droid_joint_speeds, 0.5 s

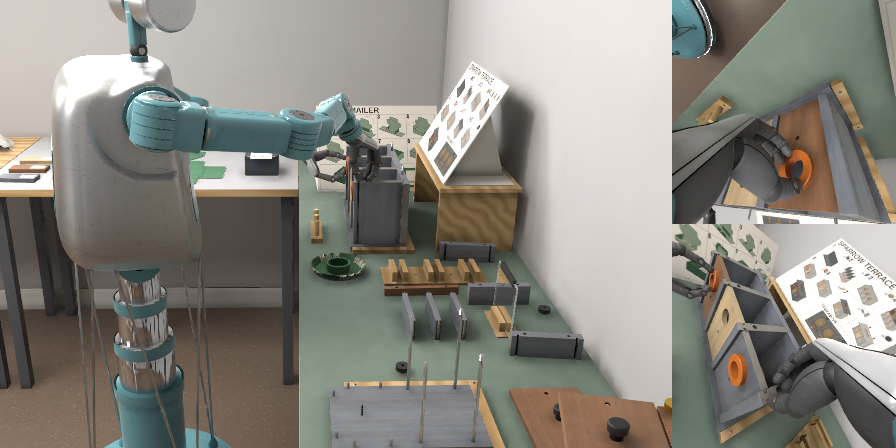R joints 83 -5 -82 55 49 -64 48, 602 80 209, 1 0 -100, 96 29 1, 14, tips 16 32 124, 24 61 125, 6 62 125. L joints 50 47 -49 54 118 -41 146, 655 383 147, 95 -30 -2, 16 47 87, 30, tips 13 -22 124, 23 -68 124, 6 -66 124. Torso joints 382. Base. Camera -105 -1635 788, 32 88 -36, 94 -34 2

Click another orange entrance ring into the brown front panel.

[0.08, 0.04, -0.05, 0.10, 0.06, -0.04, 0.06, 0.84, -0.002, 0.002, 0.000, 0.000, 0.003, 0.002, 0.000, -0.001, 0.000, -0.15, 0.19, 0.03, 0.30, 0.02, 0.08, 0.08, 0.71, -0.001, 0.015, 0.001, 0.001, -0.005, 0.001, 0.000, -0.005, 0.001, 0.000, 0.001, 0.000, -0.004]
